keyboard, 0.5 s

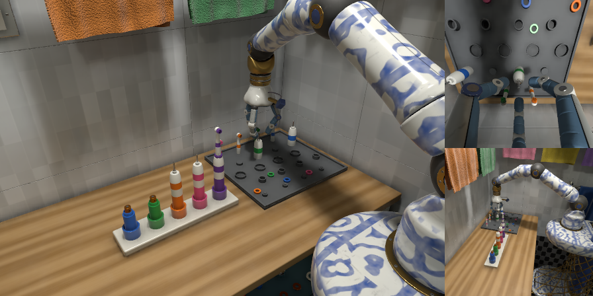R 101 463 914, 1 100 0, -100 1 -6, 39, tips 0 -28 146, 24 14 146, -24 14 146. Base. Camera 567, -1 50 87, 100 2 0

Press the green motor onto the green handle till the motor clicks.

> d1 f42
